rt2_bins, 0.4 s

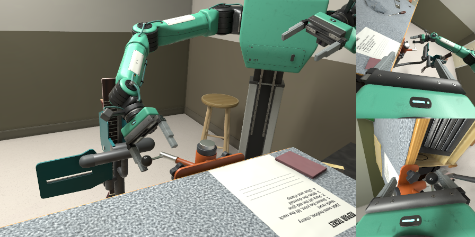R 806 -289 949, 44 67 -60, 1 -67 -74, 110. L 557 37 1236, 55 -70 -46, -62 -71 33, 110. Camera 1388 -84 1309, -89 -24 -38, -28 96 6

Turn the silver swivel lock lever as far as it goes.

0 108 133 148 100 96 170 0 128 128 128 128 128 128 0
